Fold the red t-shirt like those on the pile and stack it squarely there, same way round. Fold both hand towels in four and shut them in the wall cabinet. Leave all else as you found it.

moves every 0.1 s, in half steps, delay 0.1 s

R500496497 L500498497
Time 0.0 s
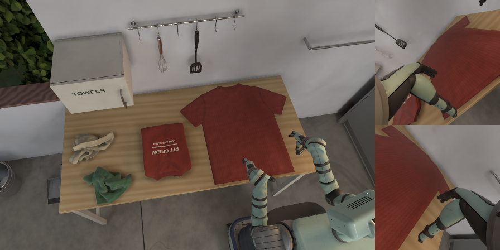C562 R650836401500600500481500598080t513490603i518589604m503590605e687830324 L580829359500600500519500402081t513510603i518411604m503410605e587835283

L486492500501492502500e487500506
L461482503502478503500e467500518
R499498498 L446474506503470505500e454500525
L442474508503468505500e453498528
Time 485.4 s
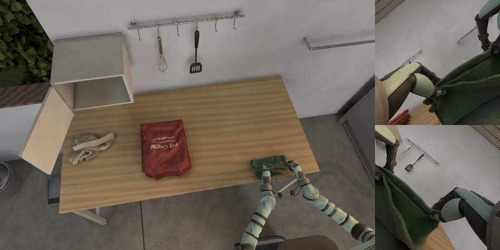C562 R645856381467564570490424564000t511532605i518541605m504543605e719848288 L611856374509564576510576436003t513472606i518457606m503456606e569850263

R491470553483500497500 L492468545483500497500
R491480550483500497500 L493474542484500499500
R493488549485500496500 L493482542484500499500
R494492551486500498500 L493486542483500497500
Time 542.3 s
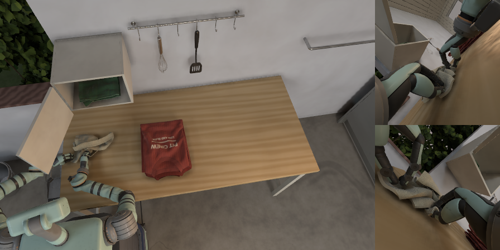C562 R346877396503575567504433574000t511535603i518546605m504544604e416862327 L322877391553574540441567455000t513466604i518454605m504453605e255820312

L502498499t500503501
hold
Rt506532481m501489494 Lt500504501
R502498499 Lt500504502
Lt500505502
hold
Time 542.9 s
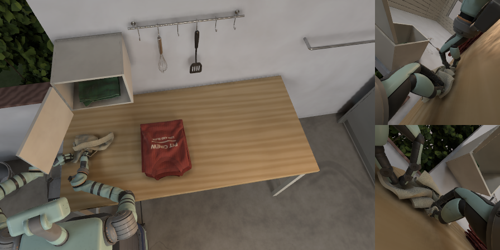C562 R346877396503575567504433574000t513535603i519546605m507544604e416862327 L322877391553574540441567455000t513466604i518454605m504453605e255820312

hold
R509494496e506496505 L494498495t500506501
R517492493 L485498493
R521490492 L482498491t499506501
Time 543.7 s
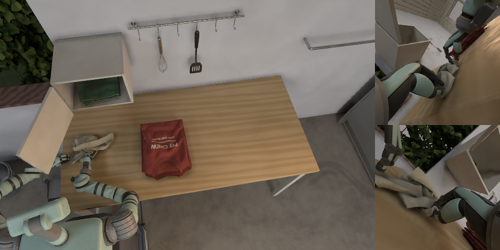C562 R352875394503575566503434575000t513535603i519546605m507544604e421863326 L316877389553574541441567455001t513467604i518454605m504453605e253818309

R520490491498502501500 L479498490
R520490491 L480498489
R521490492 L482500491
R520490494499500498500 L480500492
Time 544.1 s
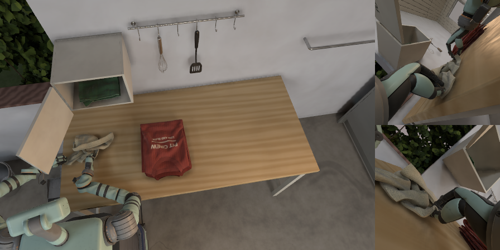C562 R356873392503576565504435576000t513535603i519546605m507544604e425864325 L312876387553574541441567455002t513468604i518454605m504453605e251817307

R520492494 L482498491t499507502
R514494495 L488498494
L497500495
hold
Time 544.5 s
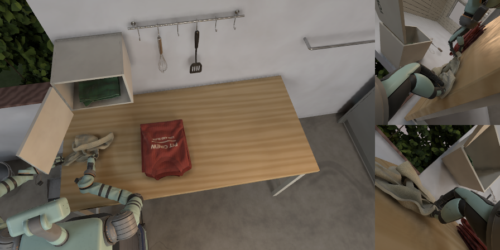C562 R359872391504576564503436576000t513535603i519546605m507544604e428865324 L308876386553574541441567455002t513468604i518454605m504453605e250816306

Lt499506502
Lt499509502i500498500m500498500
L499490498502502499500
L497480495504504495500m500499500
L494474495504504492500t499510501i500497500m500497501
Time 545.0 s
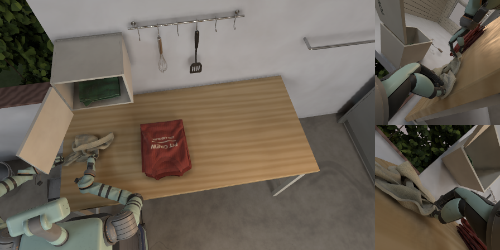C562 R359872391504576564504435576000t513535603i519546605m507544604e428865324 L308875386554573541441568456007t512472605i518452605m504452605e250815306

L494472495507504493500t500505500i500499500m500499500
L492482491507504493500t501502499i500494500m500494500
L487496485508504490500t501495499i500499500m500499500
L483504483508506487500t501500499i500494500m500494500
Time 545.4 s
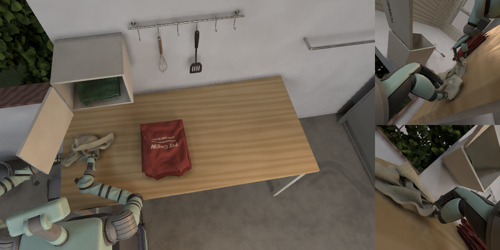C562 R359872391504576564504435576000t513535603i519546605m507544604e428865324 L305872384561567542445574462017t512477605i518448605m504448605e248816304

L482508481508506487500t500498499i500499500m500499500
L482508481508504490500t500505499i500493500m500494500
L482506481508504490500t500500499i500499500m500499500
L482506481508504490500t500506500i500494500m500494500
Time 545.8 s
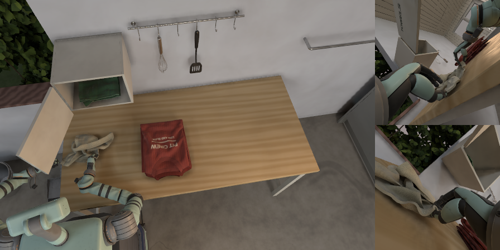C562 R359872391504576564504435576000t513535603i519546605m507544604e428865324 L301873381567560543450580468020t512477604i518444605m503444605e249819302

L482508481506504488500t500501500i500499500m500499500
L489512488504504492500t500507500i500493500m500493500
L498516497t500501500i500499500m500499500
L502518499t500506500i500494500m500494500
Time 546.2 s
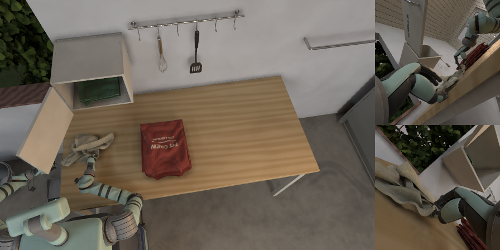C562 R359872391504576564504435576000t513535603i519546605m507544604e428865324 L298876378573553544455585472029t512481604i518440605m503440605e250824301

L504518499t500501500i500499500m500499500
L504518499t500507500i500494500m500494500
L504518499t500511500i500490500m500490500e514514512
L515510507t500514500i500486500m500486500e514510517
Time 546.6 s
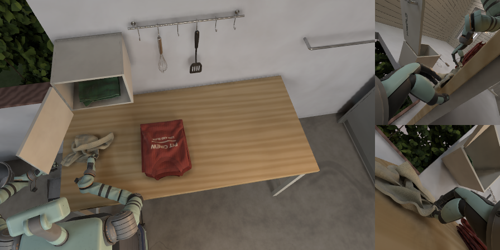C562 R359872391504576564504435576000t513535603i519546605m507544604e428865324 L298882378573553543455585472041t512487604i518434606m503434605e253828303

L527502518e515510519
Re501496509 L534498520m500494500e516510520
L536496521e518508519
L527502515e519512516
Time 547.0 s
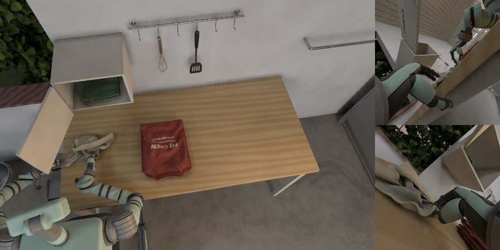C562 R359872391504576565504435576000t513535603i519546605m507544604e429864325 L305882383573553543454585472062t512498604i518423606m503423605e256829307

R500496497498500501500 L517510507e516516513
L512514504e517518510
L511514505e517516510
L502508499e511510505
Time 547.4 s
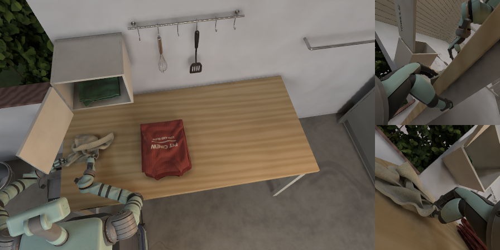C562 R359872391503577564504436577000t513535603i519546605m507544604e428865325 L308886385573553543455585472062t512498604i518423606m503423605e259833309

L492502491e502504499
L485498489i500502500e497500495
L484498487m500502500e495500496
R502498499 L484498487i500503500m500503500
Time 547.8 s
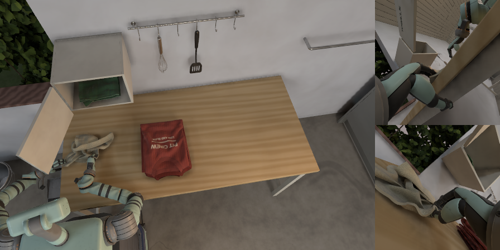C562 R359872391503577564504436577000t513535603i519546605m507544604e428865325 L305886383573553544455585472064t512498604i518422605m503421605e259833308

L485496489
L490496492
L497498495i500503500m500504500
Li500503500
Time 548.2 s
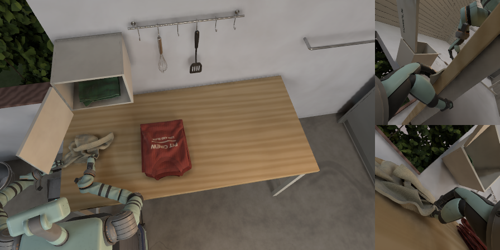C562 R359872391503577564504436577000t513535603i519546605m507544604e428865325 L302886382573553544454585472064t512498604i518422605m503422605e257832307

Li500504500
hold
L502498496502498499500
L501500494504494495500m500504499
L500496493504492495500t501498501m500502500
L503484493t501492501i500506501
